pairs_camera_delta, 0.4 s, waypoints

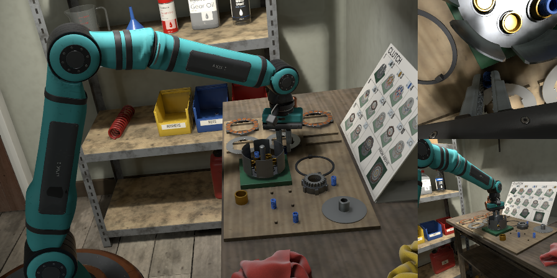R 224 24 1459, 13 87 47, -97 0 26, 13. Camera 793, -13 -87 -48

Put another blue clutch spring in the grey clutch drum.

position x=-24 y=-54 z=-51 rotation rx=+0.9 ry=+3.9 rz=+2.1 grip=-3
